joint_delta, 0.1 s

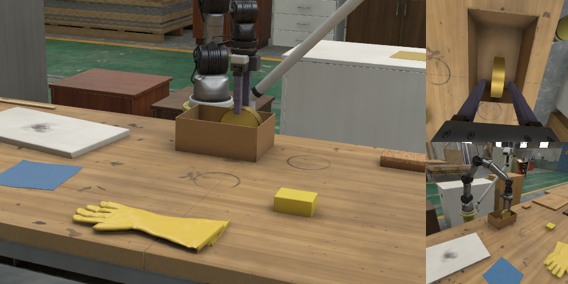R joints -33 7 22 95 0 57 -57, 330 214 118, 0 0 -100, -100 0 0, 52. Camera 1987 784 586, -89 -35 -31, -37 93 2

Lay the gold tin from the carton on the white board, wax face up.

R500505515509500470500500
